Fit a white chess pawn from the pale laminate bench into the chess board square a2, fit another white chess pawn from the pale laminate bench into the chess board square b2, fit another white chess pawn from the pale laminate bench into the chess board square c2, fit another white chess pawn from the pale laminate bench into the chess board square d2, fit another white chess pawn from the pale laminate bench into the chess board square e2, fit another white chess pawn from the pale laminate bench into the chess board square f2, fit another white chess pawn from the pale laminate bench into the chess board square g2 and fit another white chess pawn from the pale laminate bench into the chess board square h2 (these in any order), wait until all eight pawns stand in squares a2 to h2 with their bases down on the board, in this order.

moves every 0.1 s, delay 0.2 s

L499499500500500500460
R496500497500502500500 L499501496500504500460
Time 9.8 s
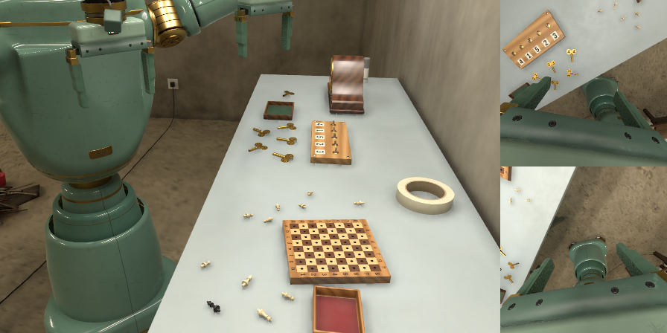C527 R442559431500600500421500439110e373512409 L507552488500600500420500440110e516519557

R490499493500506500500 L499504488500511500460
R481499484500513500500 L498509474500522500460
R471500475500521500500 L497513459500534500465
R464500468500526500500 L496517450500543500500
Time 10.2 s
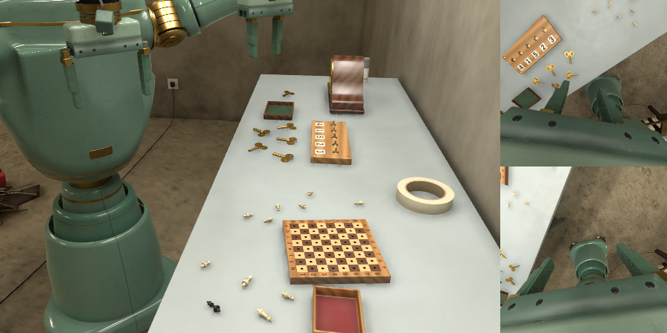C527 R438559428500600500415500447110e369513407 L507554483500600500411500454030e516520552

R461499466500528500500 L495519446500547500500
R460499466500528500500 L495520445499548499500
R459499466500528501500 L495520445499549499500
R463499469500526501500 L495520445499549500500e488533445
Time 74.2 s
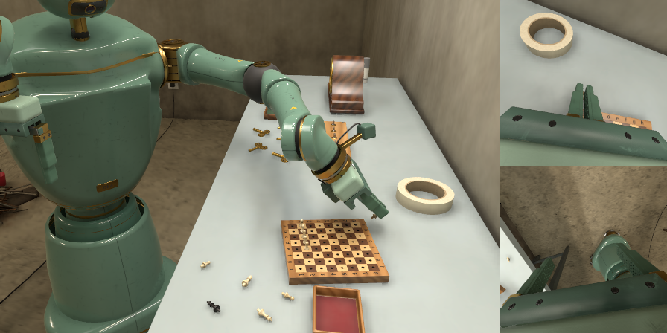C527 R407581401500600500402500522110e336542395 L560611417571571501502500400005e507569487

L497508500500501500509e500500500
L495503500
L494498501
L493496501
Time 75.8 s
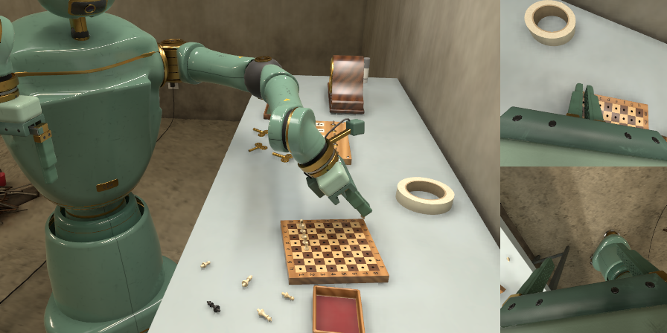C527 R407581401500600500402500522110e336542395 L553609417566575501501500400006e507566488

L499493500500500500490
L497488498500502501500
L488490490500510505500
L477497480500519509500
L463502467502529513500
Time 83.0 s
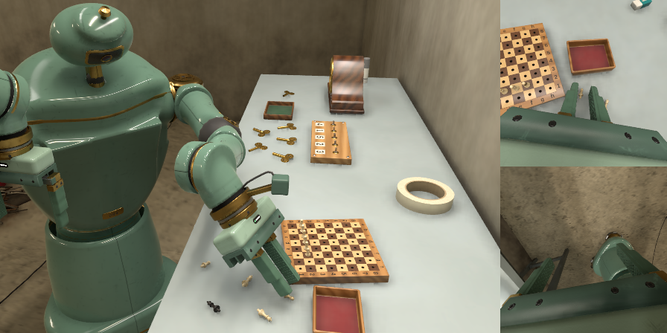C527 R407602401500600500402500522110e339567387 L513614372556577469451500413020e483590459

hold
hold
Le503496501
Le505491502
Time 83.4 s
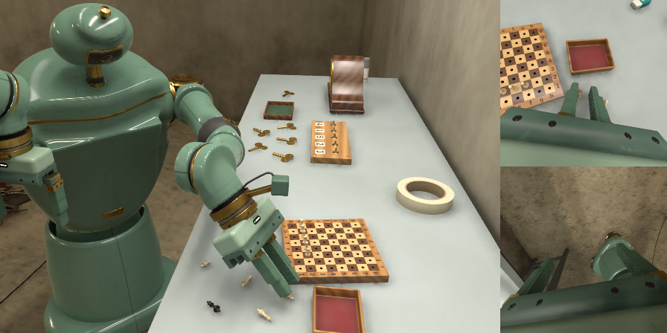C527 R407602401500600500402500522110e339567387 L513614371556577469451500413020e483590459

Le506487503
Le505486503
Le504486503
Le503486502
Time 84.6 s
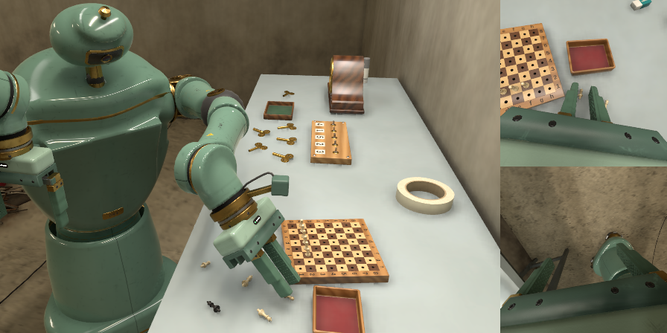C527 R407602401500600500402500522110e339567386 L513614371556577469451501413020e485576461

hold
L499503502500501500500
L498506502499502500500
L499507502
L499506502
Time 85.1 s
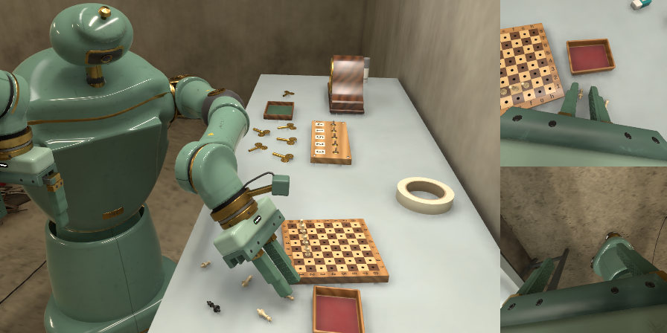C527 R407602401500600500402500522110e339567386 L513615372556577469451501413020e487576462

L499505501
hold
hold
hold
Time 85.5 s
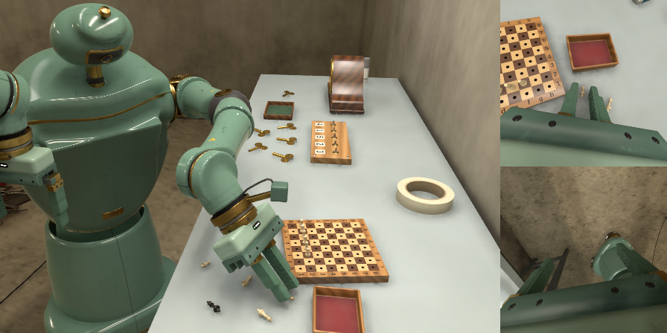C527 R407602401500600500402500522110e339567386 L513617372556576468450500414020e489577462

hold
L500501501
L500501500500501500497
L500501500
L499499501500500500497
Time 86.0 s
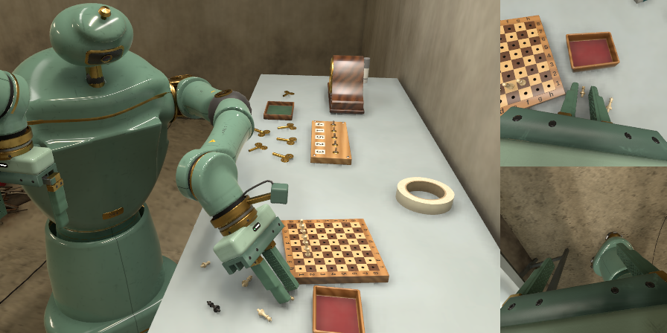C527 R407602401500600500402500522110e339567386 L513618372555577467449500414018e489577462

L499499501
L500499501500500500497
hold
L500499501500500500497
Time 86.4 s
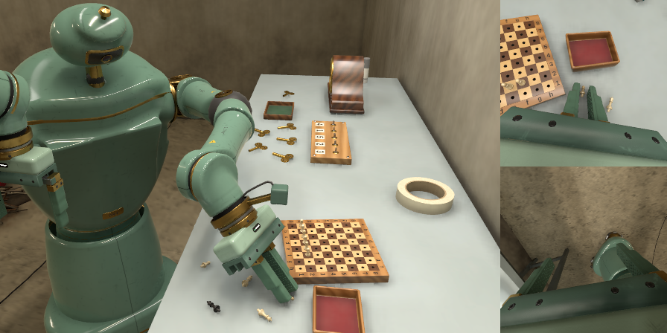C527 R407602401500600500402500522110e339567386 L513618372555577467449500414012e489577462

hold
L499499500500500500497
hold
L500498501
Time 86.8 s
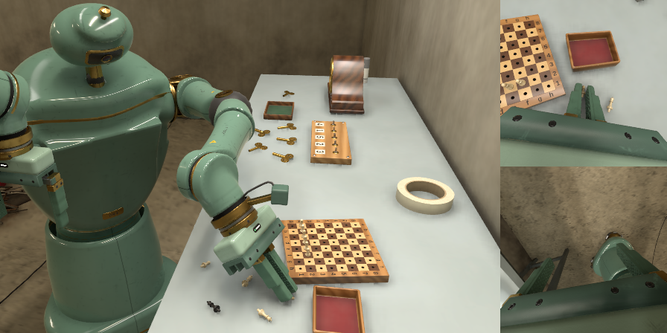C527 R407602401500600500402500522110e339567386 L513618372555577468449500414008e489577462

L500491502
L498485505500499500500
L491489518500496500500e512483511
L484497535500492500500
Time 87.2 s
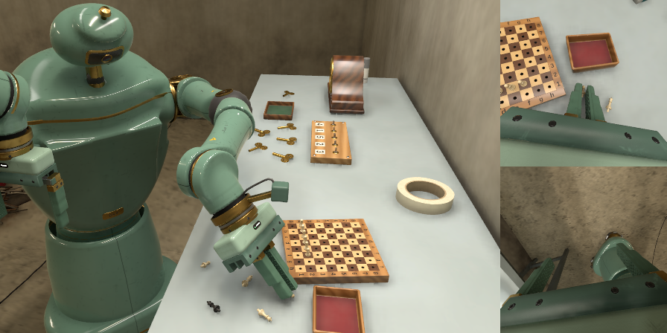C527 R407602401500600500402500522110e339567386 L513615373555577468450500414008e489576463

L479504551500489500500
L476507557500488500500
L480508547501490500500
L487507531501493501500
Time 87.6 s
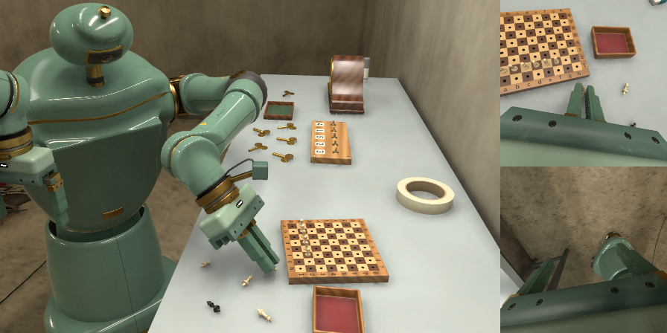C527 R407602401500600500402500522110e339567386 L505616391560576474461499408008e500566472

L494504515501496501500
hold
hold
hold
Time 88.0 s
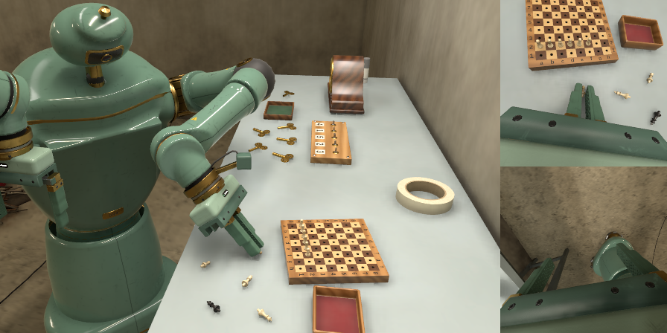C527 R407602401500600500402500522110e339567386 L502618399561576478467499406008e501563475

hold
hold
L500500500500500500507
hold
hold
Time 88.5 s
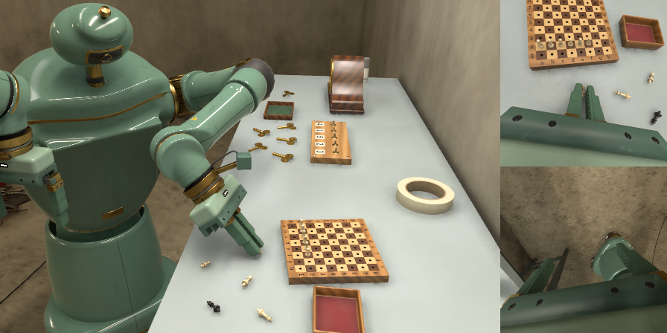C527 R407602401500600500402500522110e339567387 L501618399561577479467500405009e501564475

L499499501
L499498501500500501500
L500495501501500504500
L501492500503500510500
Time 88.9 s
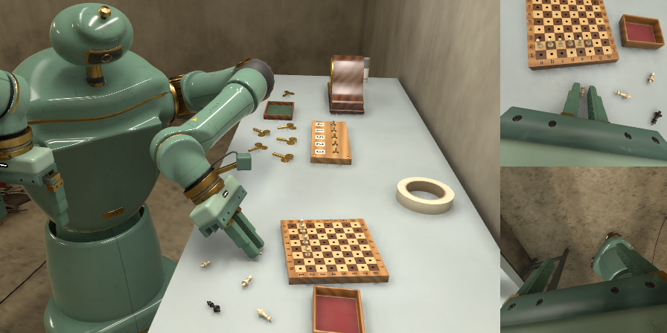C527 R407602401500600500402500522110e339567387 L501618399560577479467500406015e501564475

L503491500507500520500
L504491500510500529500
L504494500511500533500
L502498500510500532500
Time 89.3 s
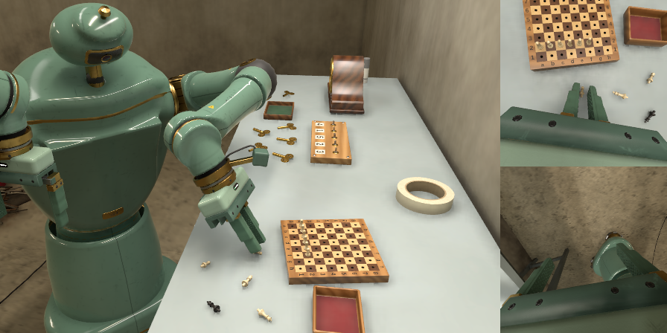C527 R407602401500600500402500522110e339567387 L502615399538592487467500405015e503565476

L501500500508500524500
L501500500505500516500
L500500501502499508500
L500499501
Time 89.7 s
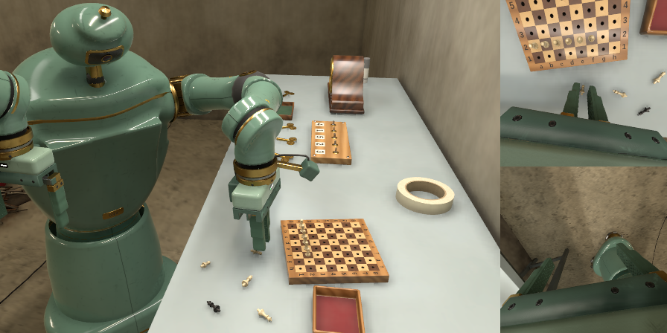C527 R407602401500600500402500522110e339567387 L503614398502600499467500406015e500570471

hold
hold
hold
L501505500500498500500
L501509500500496500500
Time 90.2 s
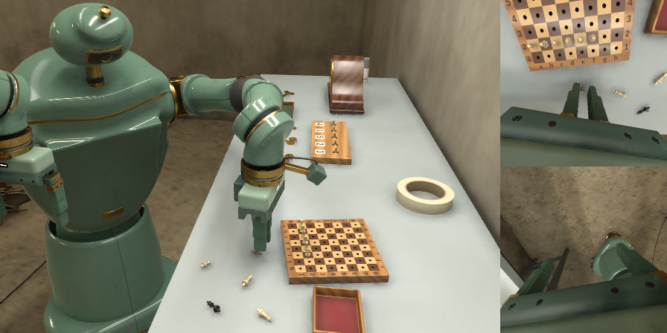C527 R407602401500600500402500522110e339567387 L503614399500600500468500405015e500571471

L501511500
L500509500500499499500
L500506500
L499503501
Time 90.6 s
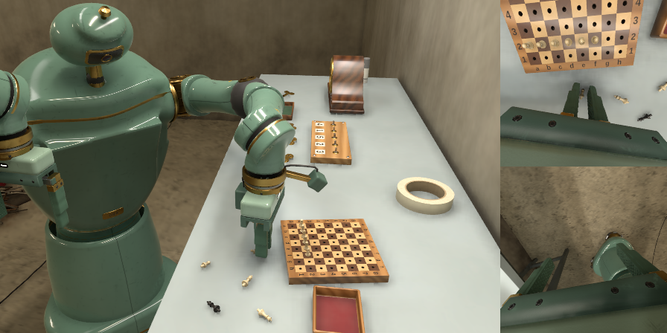C527 R407602401500600500402500522110e339567387 L504619398500600500471500404015e500573471

L499501501
hold
hold
hold
L500499500500500500485
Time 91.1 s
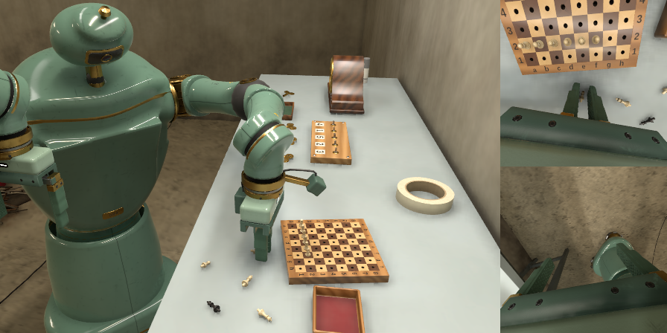C527 R407602401500600500402500522110e339567387 L504620398500600500471500404015e501573471

hold
hold
hold
L500497501
L500491501
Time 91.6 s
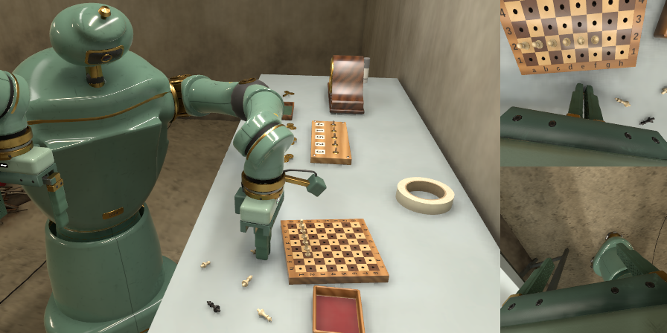C527 R407602401500600500402500522110e339567387 L504620398500600500471500404005e500573470

L503484501500499499500
L513477503499497495500
L526474505497496490500
L542476509496494484500
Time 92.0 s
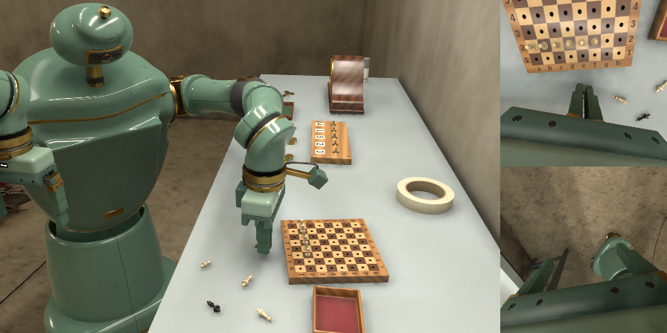C527 R407602401500600500402500522110e339567387 L506614398503600500473500404005e499570471

L553481511496492479500
L560488512496491476500
L561494511496491475500e513495514
L560500511497491475500e511500511
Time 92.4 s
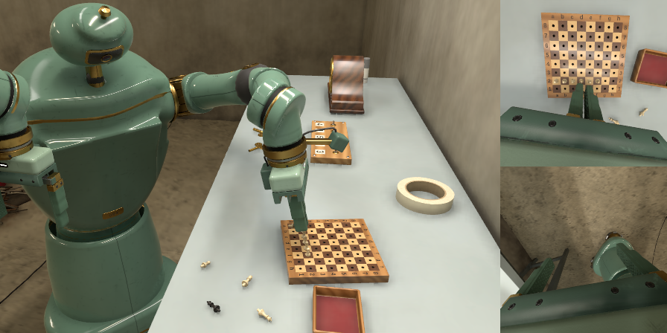C527 R407602401500600500402500522110e339567387 L527606402530595496484501401005e504566476

L558504511498491476500e509506507
L552508511499492478500e507508504
L544508509499494481500e506510500
L530507506500496487500e503510499
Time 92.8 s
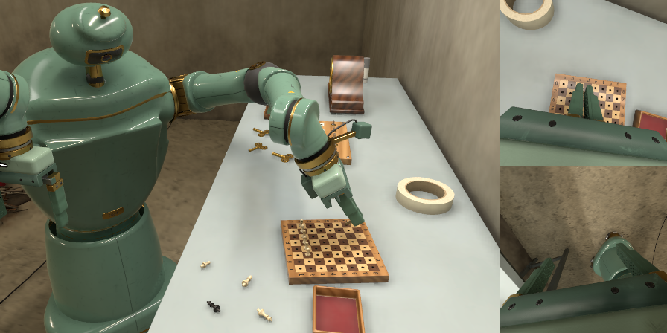C527 R407602401500600500402500522110e339567387 L551608406560580499497501400005e508567479

L518506504500497492500
L508503502
hold
hold
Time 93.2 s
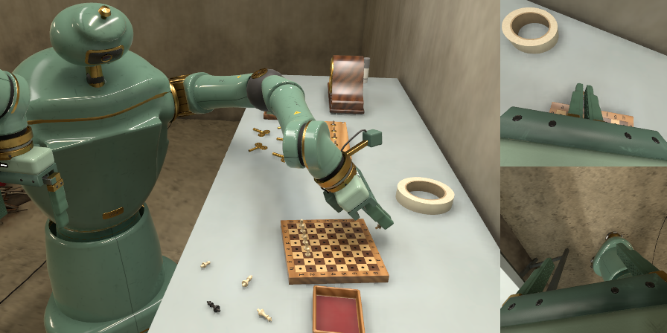C527 R407602401500600500402500522110e339567387 L560610408570571501502500400005e509571479

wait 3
L499500500
hold
hold
L500499501
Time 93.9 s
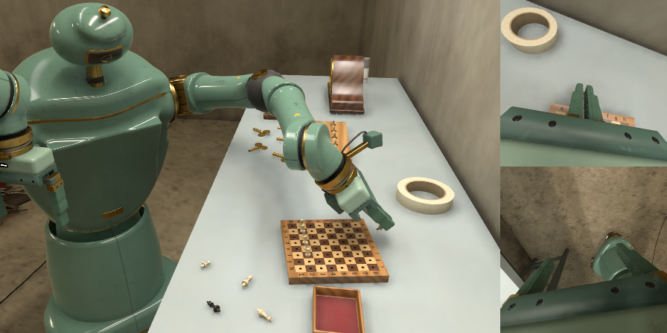C527 R407602401500600500402500522110e339567387 L560611408570571501502500400005e509571479

hold
L500500501500500499509
L499504501
L498509502
L497510502499500500509
L496507501
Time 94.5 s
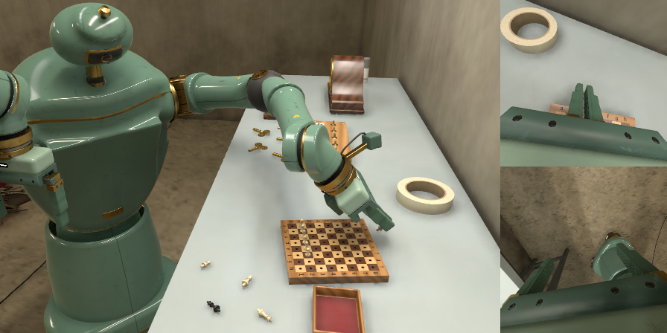C527 R407602401500600500402500522110e339567387 L560613408571570501502500400005e510571479

L495502500
L494499500
L493496500
L492494501
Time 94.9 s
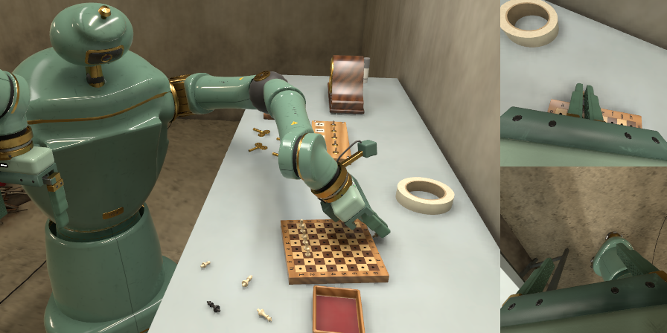C527 R407602401500600500402500522110e339567387 L559615408571570501502500400005e510572480

L492494500500500501509
L492494500
L492493500
L492493501500500502500
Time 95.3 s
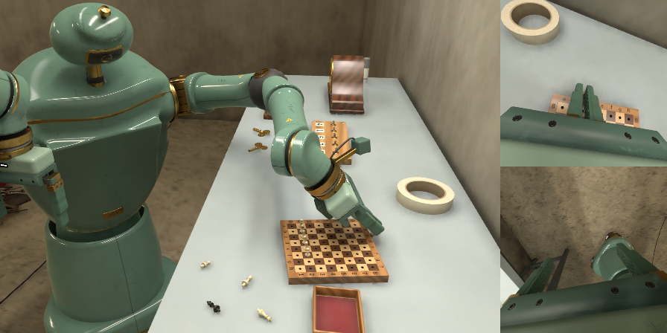C527 R407602401500600500402500522110e339567387 L555613408571571501501500400006e510570480

L493492501500500504500
L495492500500500506500
L497494500
hold
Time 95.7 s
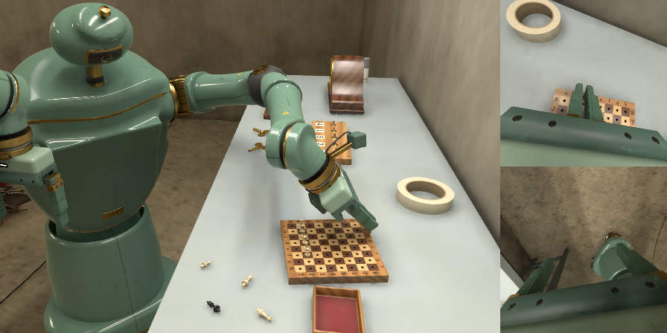C527 R407602401500600500402500522110e339567387 L553610408568573501501500400006e509568480

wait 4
L500499501
hold
hold
L494498496500505502490
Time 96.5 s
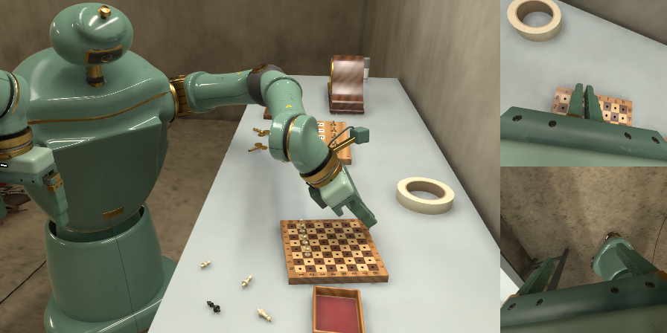C527 R407602401500600500402500522110e339567387 L553609408566575501501500400006e509568480

L487497491500513505500
L476498483501524509500
L466500476503533512500
L460501471505538514500
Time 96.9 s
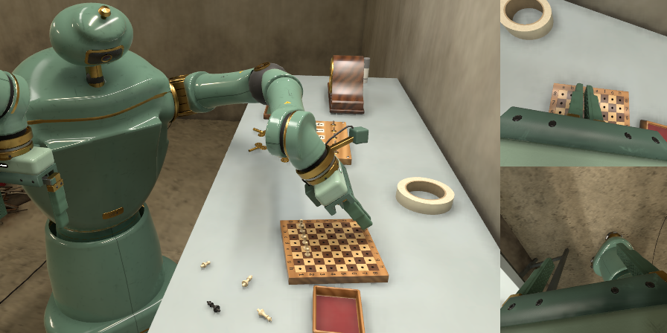C527 R407602401500600500402500522110e339567387 L547609404560579490483500401005e511567483

L458501471506539514500e497506494
L462501474506536511500e492506488
L467502479506530509500
L477503485505521506500
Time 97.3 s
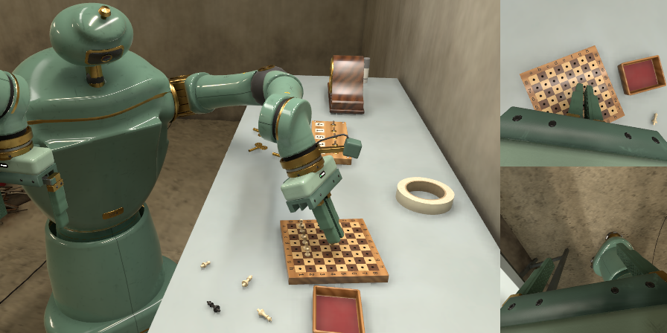C527 R407602401500600500402500522110e339567387 L531610393533590472434501425005e510570480

L486504491503513503500
L493502496501506501500
hold
hold
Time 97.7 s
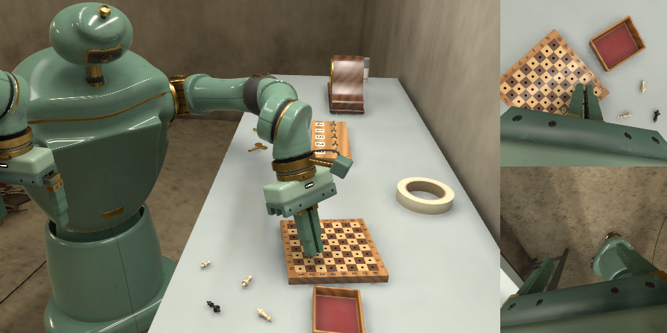C527 R407602401500600500402500522110e339567387 L524611388522593470419500441005e507572476

L500499501500500500500
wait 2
L500500500
L500501499
L499501499
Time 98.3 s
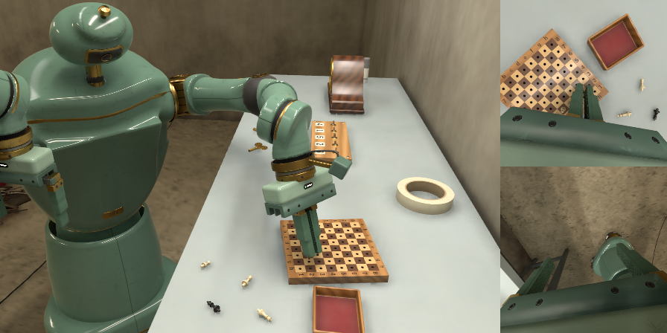C527 R407602401500600500402500522110e338567387 L524611388522593470419500441005e506572476

L499501500
L500501500
L501501500
L500501500
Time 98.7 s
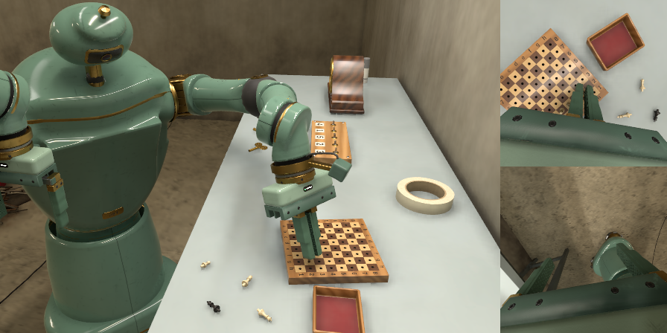C527 R407602401500600500402500522110e339567387 L524612388522593470419500441005e506573475

L500502501
L500501501
hold
hold
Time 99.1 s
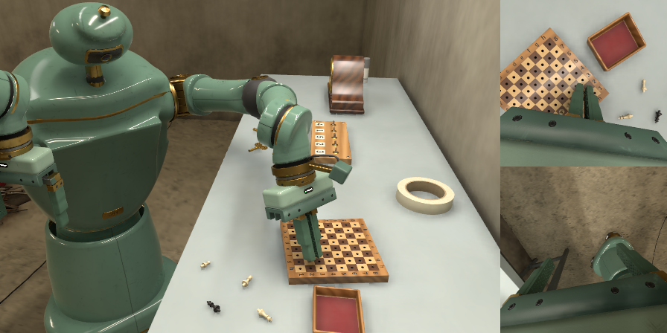C527 R407602401500600500402500522110e339567387 L524613388521593470419500441005e506573476

hold
L499501501
L499503501500500500514
L500502501500500500510
L500500500
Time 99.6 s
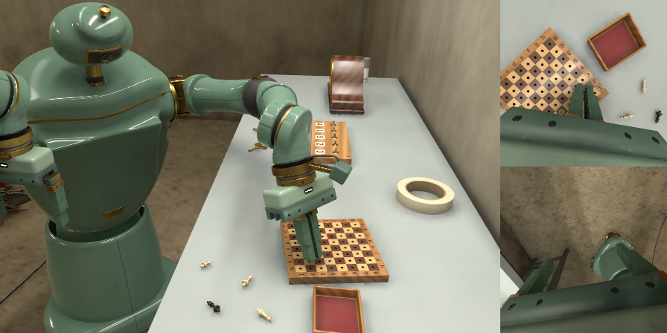C527 R407602401500600500402500522110e339567387 L524613388522593470419500441005e507574476

hold
L499498501
L499491502500501500500
L498484503500503500500
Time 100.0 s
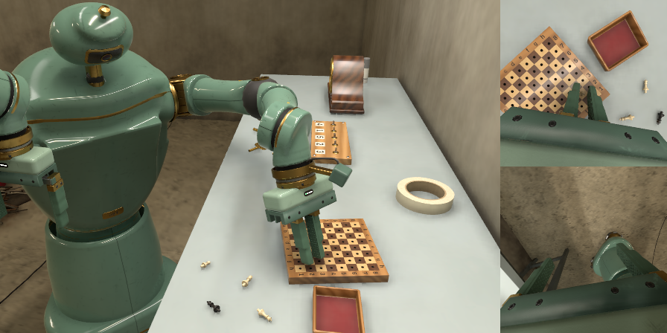C527 R407602401500600500402500522110e339567387 L524614387522593470419500441015e507574476

L494481502501512501500
L490483502502523501500
L484489503503536501500
L479494505504547501500
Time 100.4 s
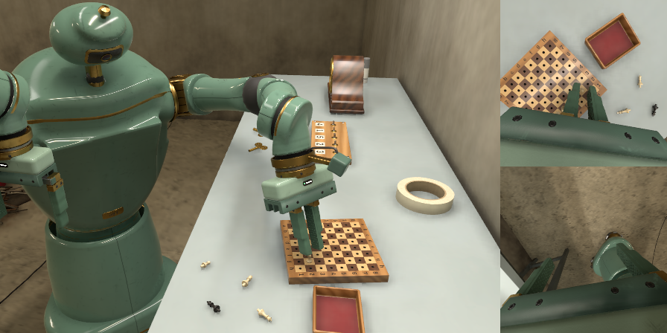C527 R407602401500600500402500522110e339567387 L522608388517594469413500451015e507572476

L476498507505552501500
L474499509505553500500
L473500512504554499500e494503492
L473499514504554498500e491500491
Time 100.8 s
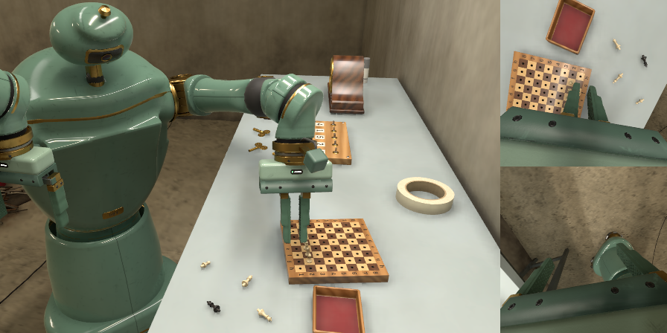C527 R407602401500600500402500522110e339567387 L512606391492596472404500526015e507574475

L474499515504554497500
L476500514503554497500
L478500513503554497500
L479500511502554496500
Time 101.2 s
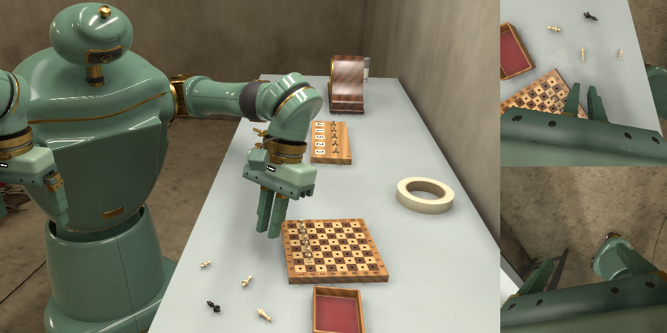C527 R407602401500600500402500522110e339567387 L503606396481597486443501582015e503575472

L481499509501554495500
L483499507500554495500
L485499504499553496500
L487500502498553496500e490496495
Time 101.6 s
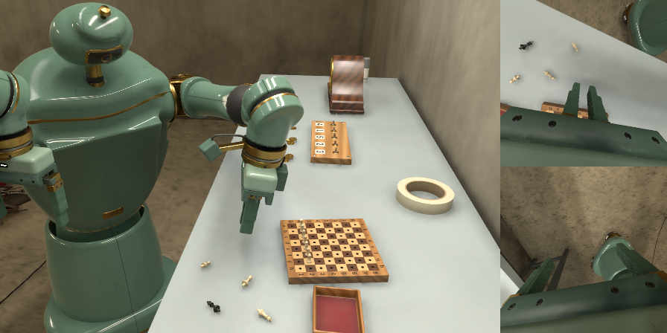C527 R407602401500600500402500522110e339567387 L495606400483598503518500598015e495575466

L488500499497554497500e492493497
L489499497497554497500e492495497
L488501494496554498500e494501496
L489504492495554499500e497506495
